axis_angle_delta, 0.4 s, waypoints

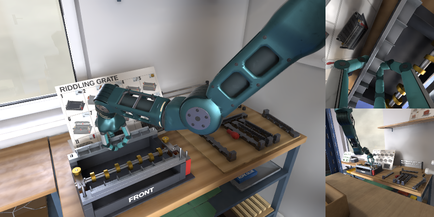R 446 375 85, 10 -9 -99, -94 -34 -7, 18, tips 0 -36 152, 8 5 146, -6 4 152. Base. Camera -205 324 562, 87 -15 -46, -18 -98 -1

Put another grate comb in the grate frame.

position: -0.1 -0.1 0.0; rotation: 0.78 -0.57 0.24 0.1; gripper: 0.3; thumb: 0.0 2.7 -1.1; index: 0.0 -0.7 -0.1; middle: 1.5 -1.6 -1.3
base: 0.0 0.0 0.0
